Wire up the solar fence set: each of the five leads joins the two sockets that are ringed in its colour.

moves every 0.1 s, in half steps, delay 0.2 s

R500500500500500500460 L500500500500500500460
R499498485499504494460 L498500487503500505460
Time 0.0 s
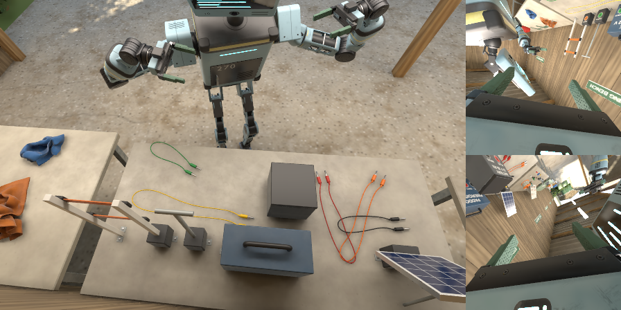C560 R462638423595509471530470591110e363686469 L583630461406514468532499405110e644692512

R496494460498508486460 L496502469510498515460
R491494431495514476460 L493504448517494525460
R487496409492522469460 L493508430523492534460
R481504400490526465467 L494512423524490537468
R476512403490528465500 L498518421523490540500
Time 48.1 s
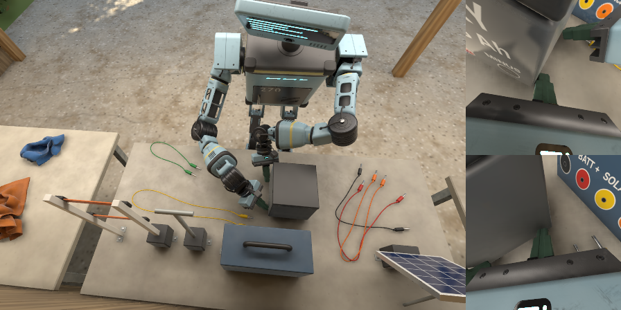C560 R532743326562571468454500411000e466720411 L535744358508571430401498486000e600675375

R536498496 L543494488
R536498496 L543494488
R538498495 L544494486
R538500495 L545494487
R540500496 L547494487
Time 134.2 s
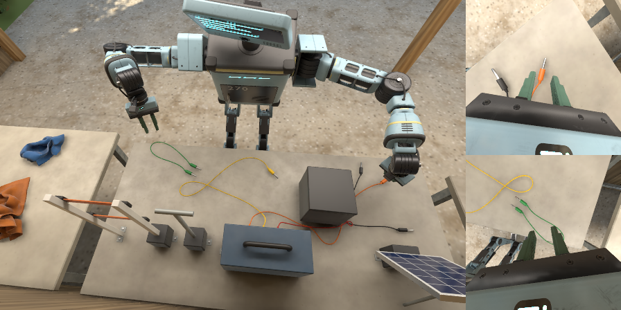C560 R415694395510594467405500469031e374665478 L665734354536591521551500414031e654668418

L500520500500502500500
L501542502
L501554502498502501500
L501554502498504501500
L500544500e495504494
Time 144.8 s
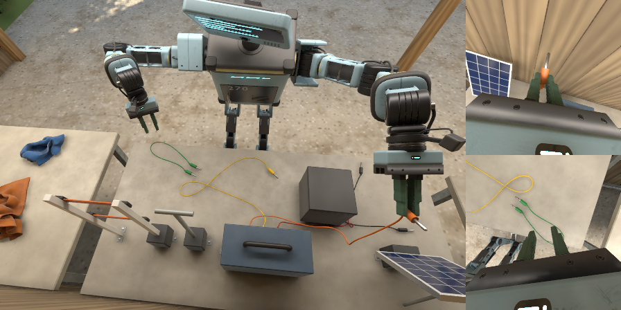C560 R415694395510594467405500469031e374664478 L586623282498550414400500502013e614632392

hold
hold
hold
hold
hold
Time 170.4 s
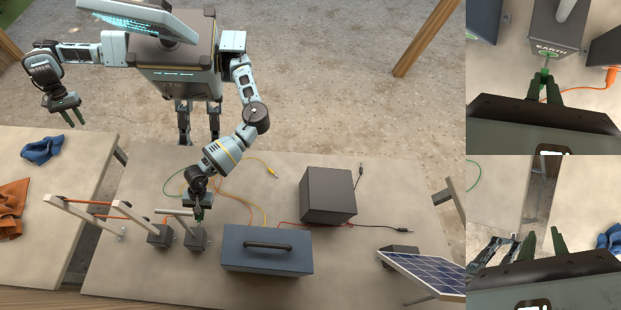C560 R336694405510594467405499468031e294665488 L461740317495591460401500514013e521671389

L497500484
L497500484
L497500479
L497500479
L497500479
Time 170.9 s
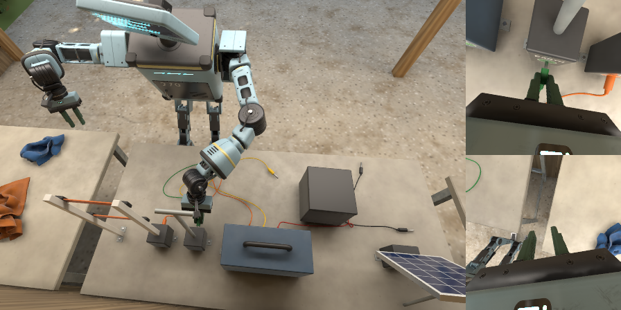C560 R336694405510594467405499468031e294665488 L460740313495592460401500514013e517673388

L497500475
L496500473
L496500473
L495500471
L495500467
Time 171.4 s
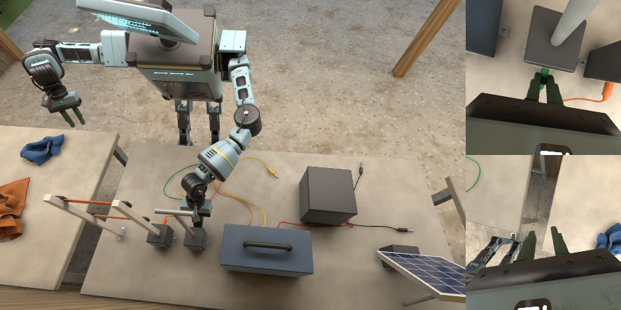C560 R336694406510594467405499468031e294665488 L460740310495592461401501513013e513674388

L495500467
hold
L498500477
L498500487
L499500494e516490501
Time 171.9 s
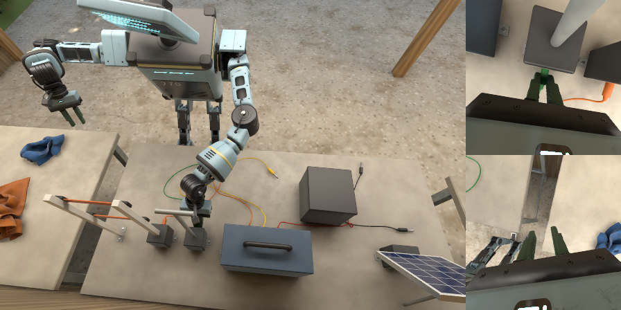C560 R336694406510594467405499468031e294665488 L460740310496593463401501513013e511674387

L499500498
L497498499
hold
hold
L497498499498500501518
hold
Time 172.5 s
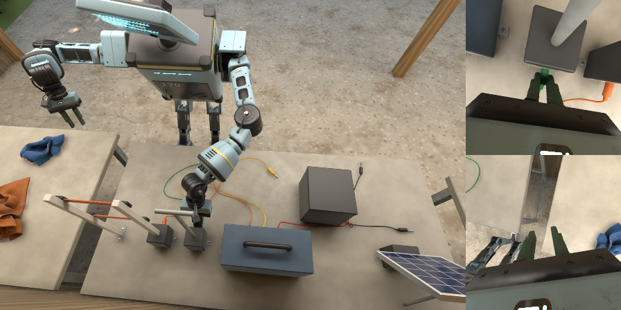C560 R336694405510594467405500468031e294665488 L460740310495592461401500513013e514673387

hold
hold
L503488505
L502466514
L515448531500502500500
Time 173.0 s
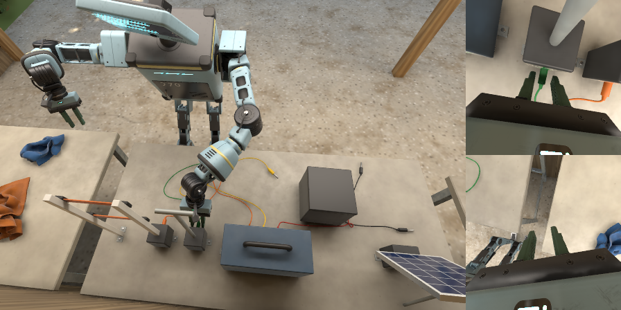C560 R336694405510594467405500468031e294665488 L459740310495592461401500513031e514673388

L534442553501506502500
L552444566501508502500e595456528
L560450571502510499500
L564456574504512498500
L566460573504512500500
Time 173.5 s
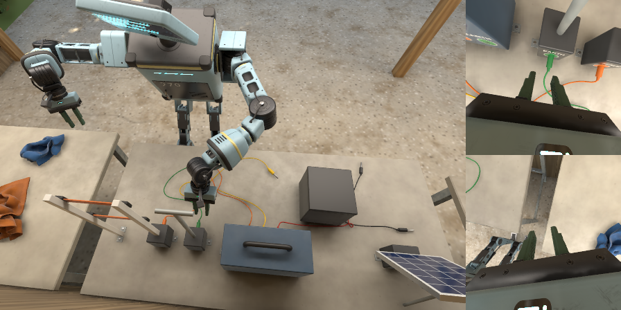C560 R336694405511594467405500468031e294665488 L466727321493592460401500517031e529664391

L566462573504512500500
L568462574504512498500
L568462574504512498500e579488564
L568462574504514500500e576486570
L568464574504514500500
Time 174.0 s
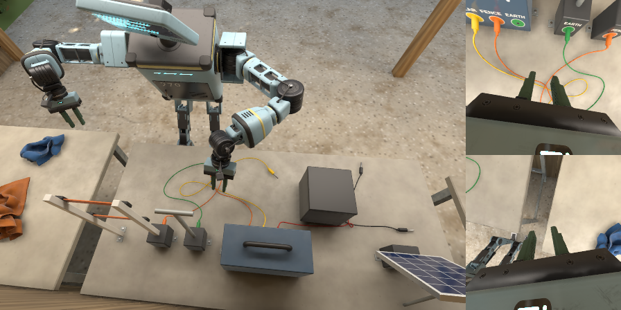C560 R336694405511594467405500468031e294665488 L484715340489592463404500528031e554659405

L568466574504512498500
L568466574504512498500
L570464573502514499500
L570466573502514499500
L569466576504512498500
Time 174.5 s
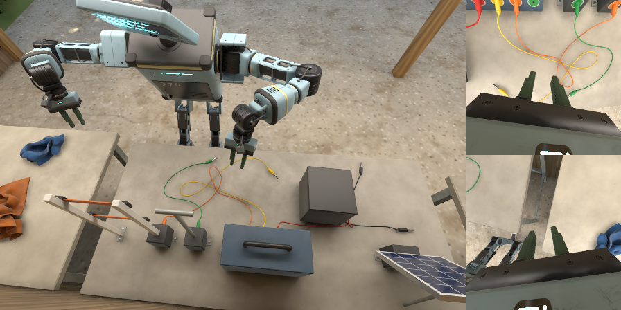C560 R336694405511594467405500468031e294665488 L503705360486593467408500539031e572659426

L564468569504512498500
L557474559504512498500
L544482546502508499500
L531488532502506499500
L518494518
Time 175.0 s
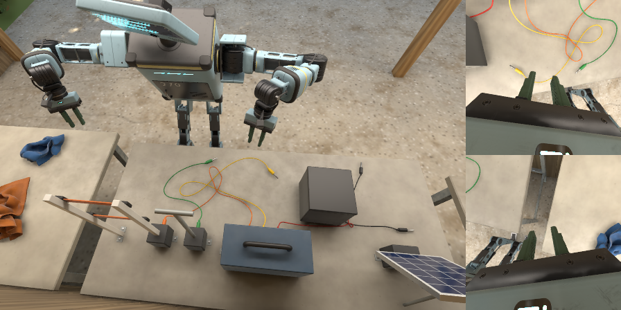C560 R336694405510594467405500468031e294665488 L520696379483594470413500549031e583664448

L508498507
hold
hold
hold
B500501500
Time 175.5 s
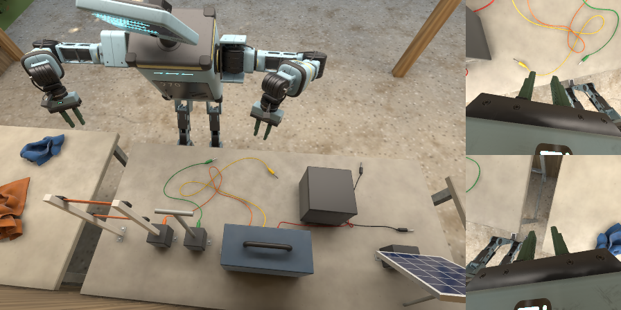C560 R336694405510594467405500468031e294665488 L525694384483594471414500552031e584666454

B500503500
B500506500
B500510500
B501513500
B501516500
B501519500
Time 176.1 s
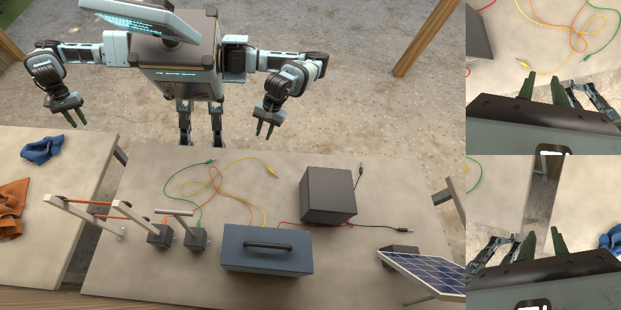C560 R339694405511594467405500468031e296665487 L528694383483594471414500552031e587666454

B501522500
B501524500
B501527500
B501529500
B501531500
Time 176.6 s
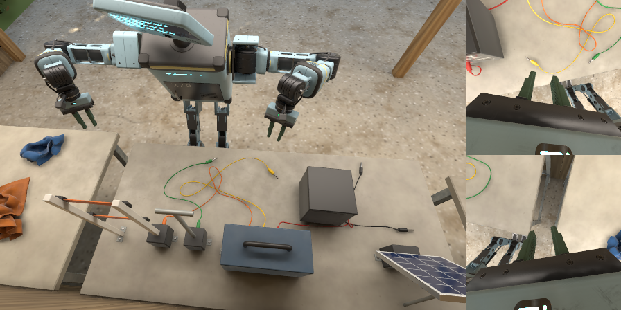C560 R350694403510594467405500468031e307665486 L540694382483594471414500552031e598666452

B501533500
B502535500
B502536500
B502537500
B501537500
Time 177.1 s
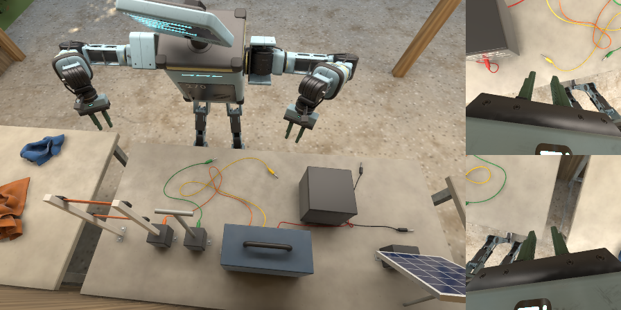C560 R368694400510594467405500468031e324665483 L557694379483594471414500552031e615666449

B501538500
B502539500
B502539500
B502538500
B501538500
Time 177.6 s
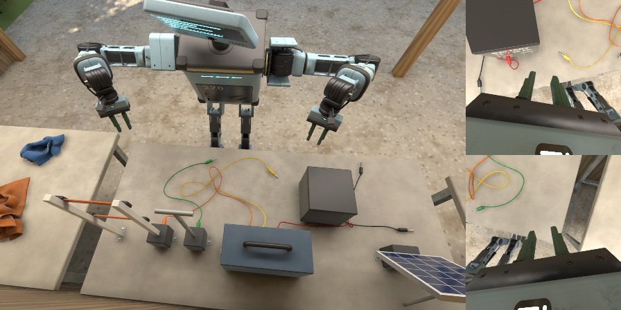C560 R389694397510594467405500468031e345665480 L578694376483594471414500552031e636666446

B501537500
B502536500
B502534500
B501533500
B501531500
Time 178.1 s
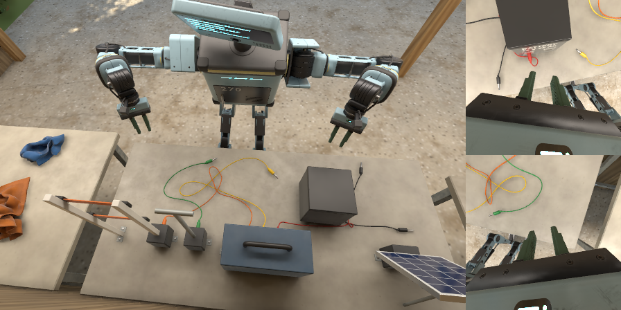C560 R410694394510594467405499468031e366665477 L599694373483594471414500552031e656666443

B501529500
B501526500
B501524500
B501522500
B501519500
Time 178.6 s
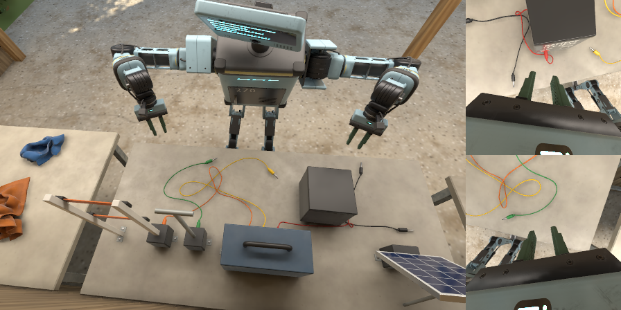C560 R425694392510594467405499468031e382665474 L615694370483594471414500552031e673666441

B501515500
B501512500
B500509500
B500506500
B500503500
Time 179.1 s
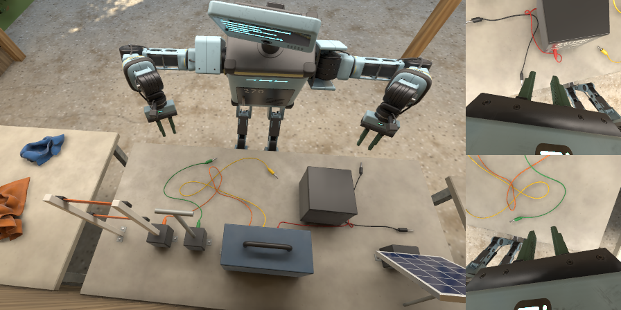C560 R434694390510594467405499468031e392665473 L623694369483594471414500552031e682666439

hold
hold
R506504499500490500500
R514510498499480498500
R520518495497474499500
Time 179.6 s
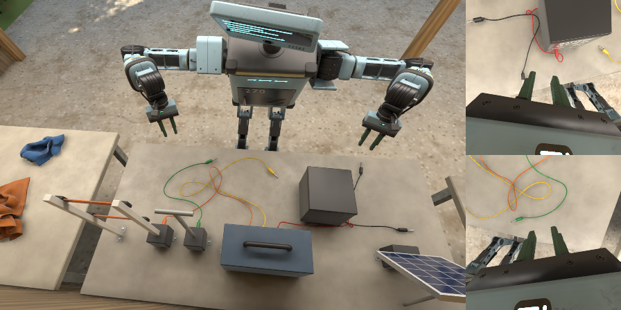C560 R435694390511594467405499468031e393665472 L624694369483594471414500552031e684666439

R524524495497468499500
R527526496500466500500
R526526494500466500500
R525528492497464499500
R524528495497464499500
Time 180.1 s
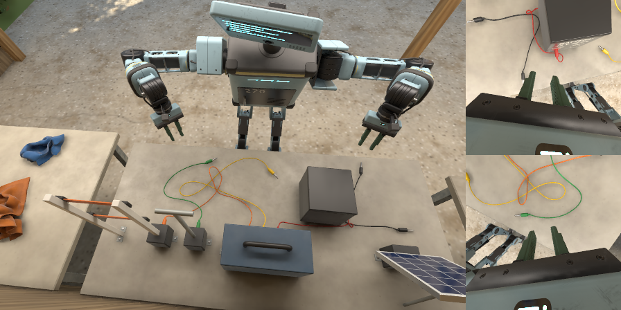C560 R442700389520593471418500443031e393668470 L624694369483594471414500552031e684666439

R525526497499466498500
R524526495499466498500
R523528493499466498500
R524528495499466498500
R524528495499466498500
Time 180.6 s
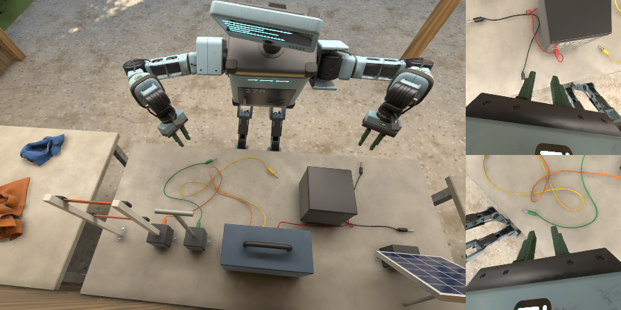C560 R448707388530593478442500419031e394677464 L624694369483594471414500552031e684666439

R524528495500466500500
R524526495500466500500
R522528496499464498500
R522530496499464498500
R523528498499466498500
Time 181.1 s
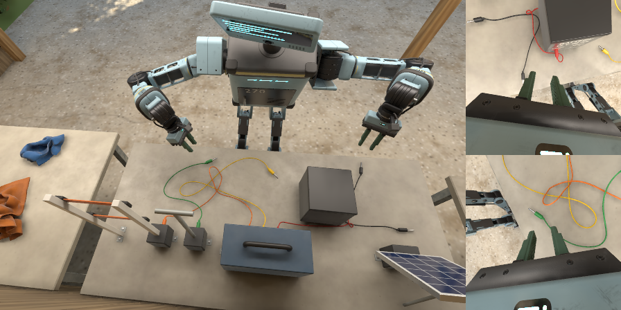C560 R455715386537592489472500404031e396687456 L624694369483594471414500552031e684666439

R523528498499466498500
R522530496500466500500
R521530497500466500500
R519530498499466498500
R520532499499466498500
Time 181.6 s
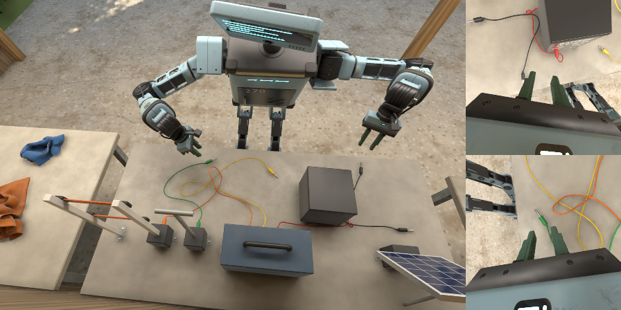C560 R461723386540592500502500400031e400696448 L624694369483594471414500552031e684666439

R518532500502466499500
R513528500502470499500
R509524500500476500500
R507518501500482500500
R503510501500488500500
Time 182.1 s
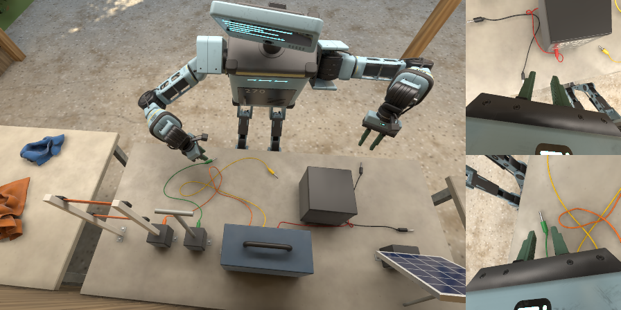C560 R466731385539591514533500406031e406703441 L624694369483594471414500552031e684666439

R503506501
hold
R500500500
hold
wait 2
R503520501
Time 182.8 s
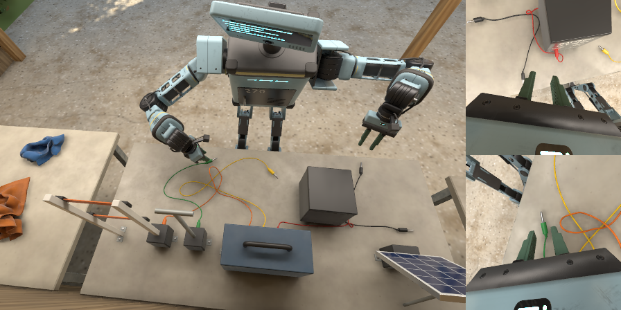C560 R467734386538591518542500409031e407705439 L624694369483594471414500552031e684666439

R504542503
R506554504499500498500
R505556502
R503546501
R501530502
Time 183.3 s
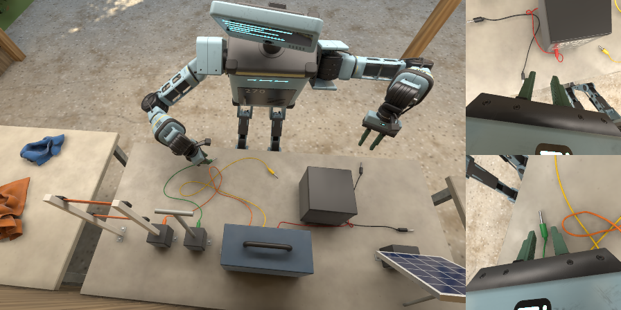C560 R468743386538591517542500409031e407707441 L624694369483594471414500552031e684666439

R500514500
R500506500
hold
hold
R500506500500500500469
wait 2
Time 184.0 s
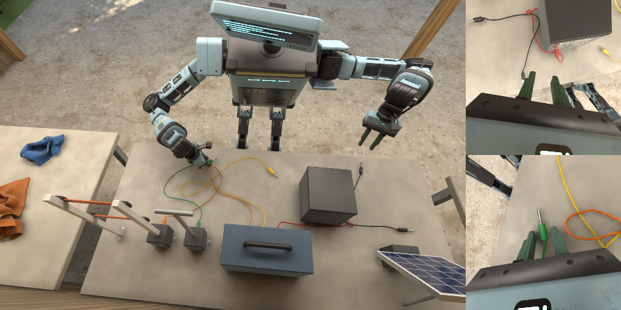C560 R468748386538591517542500409031e408709442 L624694369483594471414500552031e684666439

hold
hold
hold
R502498495
R503486496
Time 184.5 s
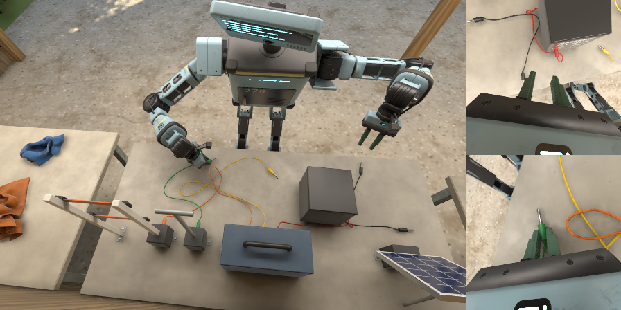C560 R467748387538591518542500409013e408709443 L624694369483594471414500552031e684666439

R501460497
R498428501
R499430503
R500462500
R500488500
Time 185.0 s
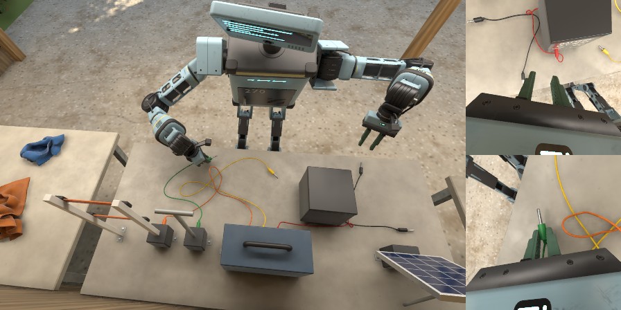C560 R468739386538591517542499409013e407707441 L624694369483594471414500552031e684666439

R500498500
hold
hold
R500490496500508500500
R501480488500518500500
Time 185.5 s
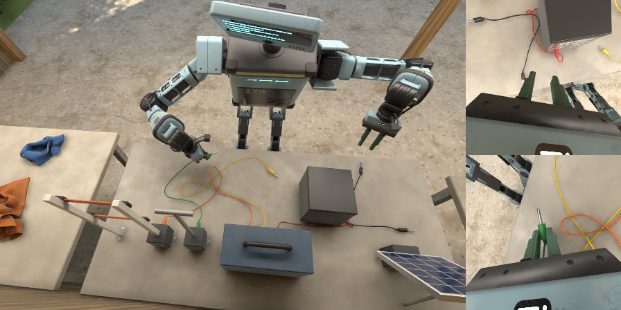C560 R468734386538591517542500409013e407705440 L624694369483594471414500552031e684666439

R501470479500528500500
R501462475500534500500
R503460474500536500500
R502464472500536500500
R504468471500538500500
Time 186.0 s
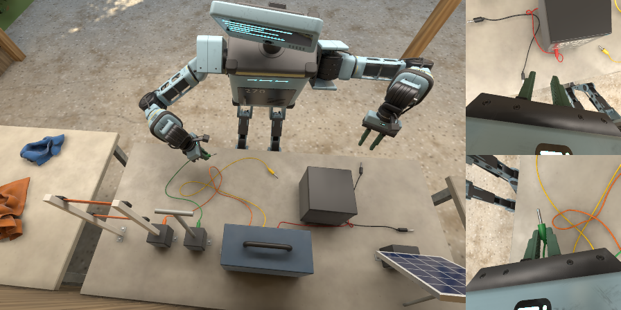C560 R468728382541591510524500403013e407703439 L624694369483594471414500552031e684666439

R506474471500538500500
R506482471500536500500
R505490469500536500500e502494490
R509494467500536500500
R511498468500536500500
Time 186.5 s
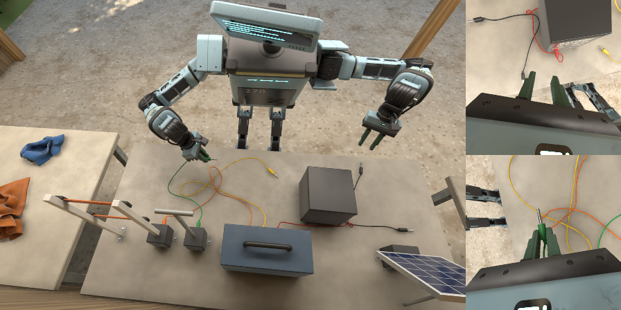C560 R469720374541591494485500401013e407702435 L624694369483594471414500552031e684666439

R516502468498538501500
R518502467498538501500
R520502468499536498500
R522502467499536498500
R524504466500538500500
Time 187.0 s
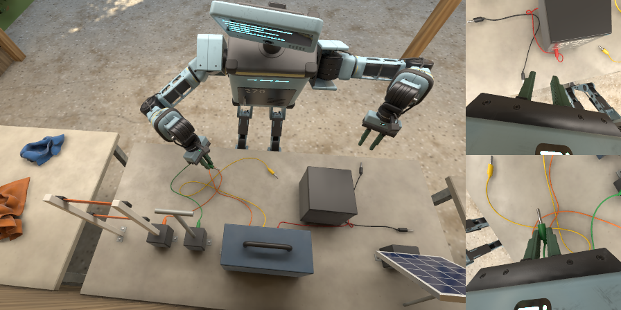C560 R473720365536591479451499413013e410702431 L624694369483594471414500552031e684666439

R526504466500538500500
R528504465500536500500
R530506466500536500500
R531506463500538500500
R530506461500538500500
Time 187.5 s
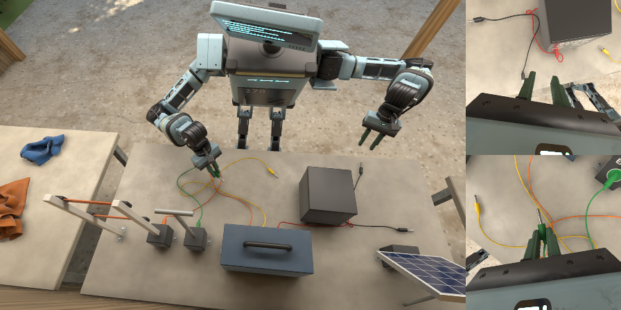C560 R480721355527591468424500435013e417705423 L624694369483594471414500552031e684666439

R531506459500536500500
R529508455500536500500
R530512452500536500500
R529514449500538500500
R530520446500538500500
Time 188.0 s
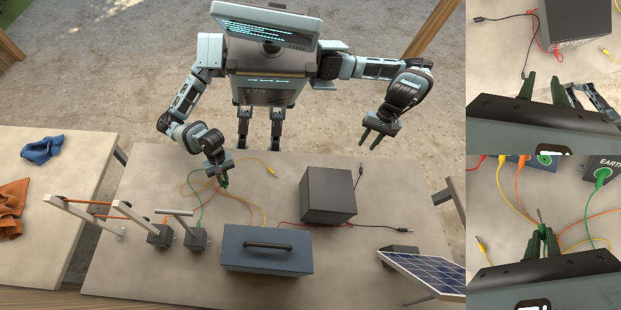C560 R489723344514591461406500465013e429708412 L624694369483594471414500552031e684666439

R529526444498536501500
R530534437497536499500
R529542431499534498500
R521544432500526500500
R513538439498516501500
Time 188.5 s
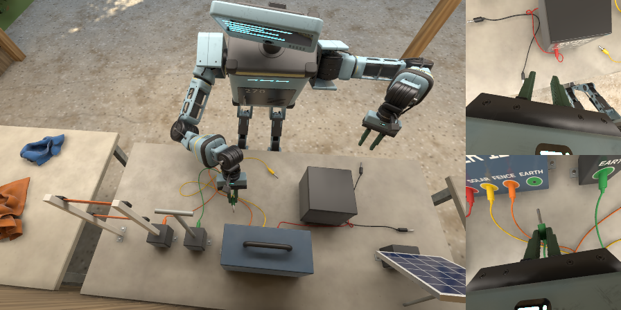C560 R497730328500591458400500500013e445709402 L624694369483594471414500552031e684666439

R502526453
R496518469499502498500
R497510484
R499502494500500500500
hold
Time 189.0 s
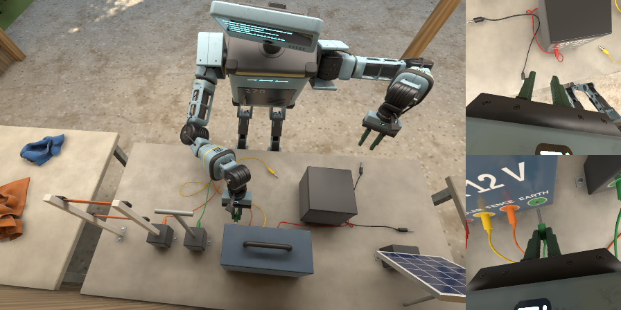C560 R499739315495591459401500511013e457708397 L624694369483594471414500552031e684666439

hold
hold
R498500496500502500500
R497500493
R498500490
R498500490
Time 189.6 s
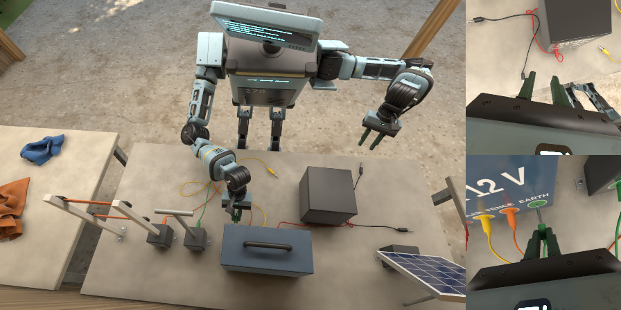C560 R499738314495591459401500512013e457707397 L624694369483594471414500552031e684666439

R499500489
R499500489
R498500487
R498498486
R499498483
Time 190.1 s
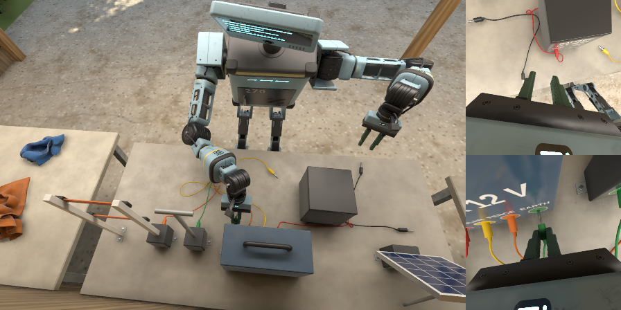C560 R498739311495591459401500512013e459706396 L624694369483594471414500552031e684666439

R498498481
R498498481
R498498481
R497498479
R497500475
